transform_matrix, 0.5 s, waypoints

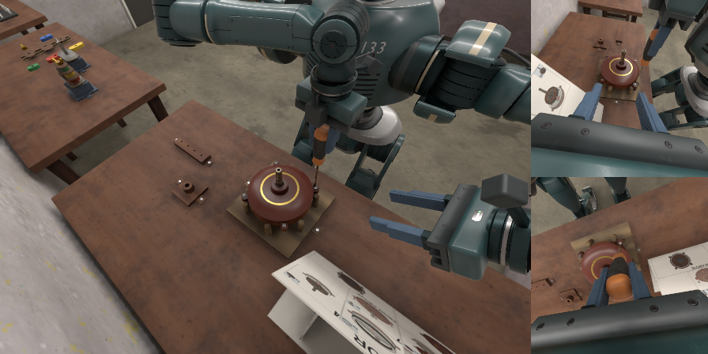R 291 68 250, 2 0 -100, 9 100 0, 29. L 369 235 272, -1 -84 -54, -100 6 -7, 54. Base. Camera 604 220 623, -39 -41 -82, -64 77 -8
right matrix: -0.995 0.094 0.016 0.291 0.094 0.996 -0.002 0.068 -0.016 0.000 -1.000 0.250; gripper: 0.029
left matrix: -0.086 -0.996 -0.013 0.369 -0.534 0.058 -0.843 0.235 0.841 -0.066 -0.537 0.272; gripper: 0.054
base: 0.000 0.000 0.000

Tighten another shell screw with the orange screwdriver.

right matrix: -0.542 -0.840 0.005 0.290 -0.840 0.542 0.013 0.069 -0.014 0.003 -1.000 0.250; gripper: 0.000
left matrix: -0.087 -0.996 -0.013 0.369 -0.534 0.058 -0.843 0.235 0.841 -0.066 -0.537 0.272
